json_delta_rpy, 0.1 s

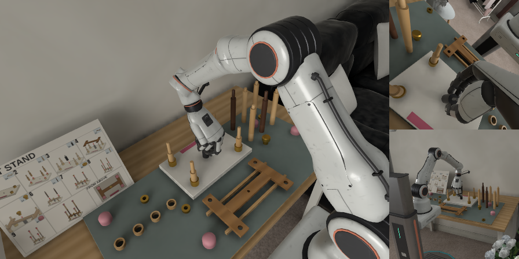R 621 -82 107, 32 4 -95, -94 -15 -32, 24, tips 21 43 177, 34 88 177, 8 88 178, -14 61 80, -31 59 72. Base. Camera 84 351 781, 62 -45 -65, -65 -76 -9

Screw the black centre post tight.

{"arm": {"rotation": {"roll": 0.0, "pitch": 0.1, "yaw": -8.9}, "grip": 0.07}}
